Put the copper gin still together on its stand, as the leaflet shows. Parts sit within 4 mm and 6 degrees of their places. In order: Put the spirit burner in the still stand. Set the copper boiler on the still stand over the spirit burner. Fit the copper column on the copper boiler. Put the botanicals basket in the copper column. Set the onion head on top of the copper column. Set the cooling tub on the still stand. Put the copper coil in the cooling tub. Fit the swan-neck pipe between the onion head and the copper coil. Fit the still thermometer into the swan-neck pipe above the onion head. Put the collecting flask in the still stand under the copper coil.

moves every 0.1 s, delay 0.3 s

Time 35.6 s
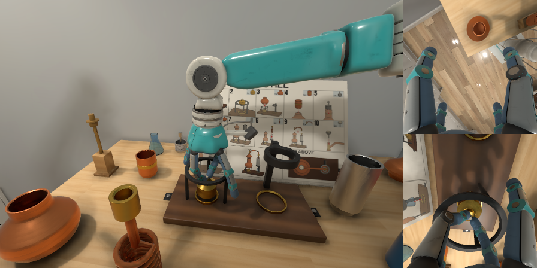C525 R502561328499600499426499433004t500492623i578500621m500510624r425500622e572492310 L404490291499600499598501521126t500573623i573500623m500427623r427500623e364452234 E488524

R500500499
hold
hold
Rt500519487i501500499m500472478r498500499 L503505501t500492500i491500500m500509500r509500500
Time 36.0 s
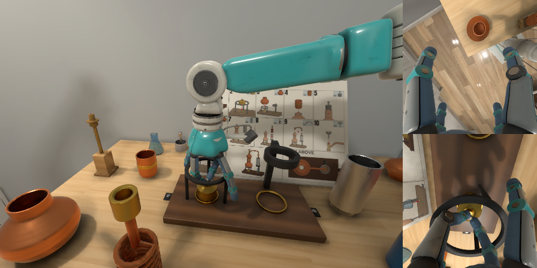C525 R502562328500600499426499433004t500492623i578500621m500510624r425500622e572493310 L404490291499600499598501521126t500573623i573500623m500427623r427500623e364452234 E488524

Rt500510493i508500495m500483488r490500495 L507513503t500488500i488500500m500512500r512500500
Rt500499499i514500491m500497497r485500491 L510521505500501500500t500489500i489500500m500511500r511500500
Rt500495501i514500491m500503500r485500490 L513527507500502500500t500491499i489500499m500511499r511500499
R500497499t500495501i510500492m500504500r489500492 L516533509500503500500t500494500i489500500m500511500r511500500
R500495499i507500494r492500494 L518538510501504500500t500495500i490500500m500510500r510500500
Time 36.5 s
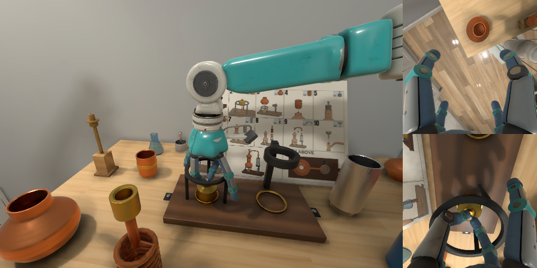C524 R502562328499600499426499433004t500492623i579500620m500510624r422500621e572494310 L405493292499600499598501521116t500565624i565500624m500435624r435500624e364454235 E488524

R500490499t500499500m500503500r495500496e501493502 L519541511501504500500t500495500i495500500m500505500r505500500
R500483499i502500498e501488503 L519542511500505500500t500494500i497500500m500503500r503500500
R500473500i501500499m500500501 L519541512500505499500i486500499m500514499r514500499
R500464501m500499500 L519541512501505499500t500501500i499500500m500501500r501500500
